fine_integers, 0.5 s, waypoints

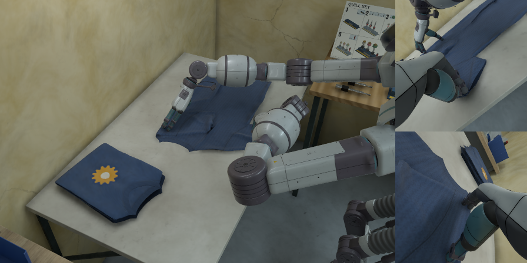R 986 4 823, 38 4 -93, -2 100 3, 119, tips 22 -14 152, 30 130 153, 6 130 155. L 565 -25 844, 0 0 -100, -98 18 0, 0, tips 18 -65 149, 31 -60 154, 4 -63 155. Base. Camera 253 1228 1989, 34 -67 -66, -90 -44 -1
98585,394,82269,-242,27553,494,11900,2186,-1369,15155,3018,12991,15348,568,13023,15479,56509,-2479,84384,20093,-24122,10,0,1783,-6455,14865,3057,-6010,15359,394,-6314,15452,0,0,0

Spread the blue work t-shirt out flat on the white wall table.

100468,399,82130,-244,27536,506,11900,2160,-1319,15167,3011,13000,15372,573,13035,15479,56519,-2492,84376,20092,-24117,10,0,2443,-8081,14059,2877,-4461,14630,665,-5120,14940,10,0,0
